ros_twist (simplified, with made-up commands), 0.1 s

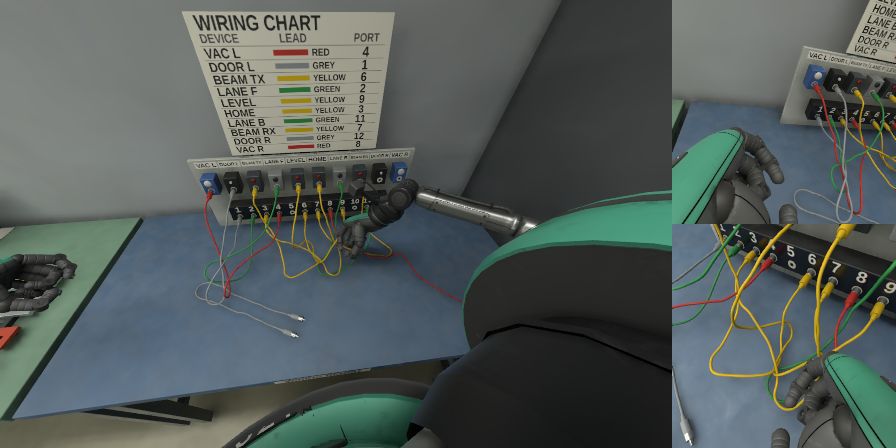R 377 -221 122, -32 58 -75, 91 -6 -42, 11, tips 17 28 106, 17 66 108, 6 43 74, -10 40 66, -22 39 60. L 481 288 224, -22 -73 -65, -97 24 5, 11, tips 18 -28 106, 17 -65 108, 6 -43 74, -10 -40 66, -21 -39 60. Base. Head -28 45. Camera 79 -38 596, 61 -33 -72, -47 -88 1

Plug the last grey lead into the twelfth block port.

right_twist: {linear: {x: -0.005, y: 0.079, z: -0.008}, angular: {x: 0.04, y: -0.17, z: 1.00}}
right_gripper: {position: 0.012}
right_thumb: {thumb_x: 0.000, thumb_y: 0.000, thumb_z: 0.000}
right_index: {index_x: 0.000, index_y: 0.000, index_z: 0.000}
right_middle: {middle_x: 0.000, middle_y: 0.000, middle_z: 0.000}
right_ring: {ring_x: 0.000, ring_y: 0.000, ring_z: 0.000}
right_little: {little_x: 0.000, little_y: 0.000, little_z: 0.000}
left_twist: {linear: {x: 0.000, y: 0.000, z: 0.000}, angular: {x: 0.00, y: 0.00, z: 0.00}}
left_gripper: {position: 0.012}
left_thumb: {thumb_x: 0.000, thumb_y: 0.000, thumb_z: 0.000}
left_index: {index_x: 0.000, index_y: 0.000, index_z: 0.000}
left_middle: {middle_x: 0.000, middle_y: 0.000, middle_z: 0.000}
left_ring: {ring_x: 0.000, ring_y: 0.000, ring_z: 0.000}
left_little: {little_x: 0.000, little_y: 0.000, little_z: 0.000}
cmd_vel: {linear: {x: 0.000, y: 0.000}, angular: {z: 0.00}}
head: {pan: 0.00, tilt: 0.00}
